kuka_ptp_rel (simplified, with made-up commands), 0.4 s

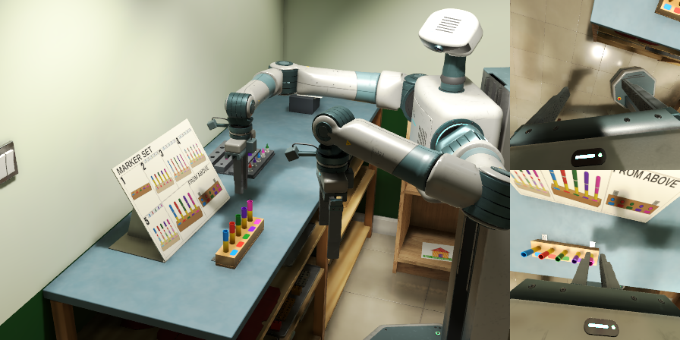R joints 92 23 -88 93 -88 93 -87, 628 -71 941, 0 0 -100, -39 -92 0, 22. L joints 143 74 -123 117 110 -100 41, 446 453 1082, 0 0 -100, 0 -100 0, 128. Torso joints 652. Base. Camera 655 1699 1836, -3 -90 -43, -100 4 0

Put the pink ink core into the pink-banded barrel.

R: PTP_REL {A1 1.00, A2 10.28, A3 -0.83, A4 1.51, A5 0.71, A6 0.00, A7 -8.75}
L: PTP_REL {A1 0.37, A2 -0.18, A3 0.24, A4 -0.47, A5 0.43, A6 -0.53, A7 -0.19}
SET_torso({t1 -5.5})
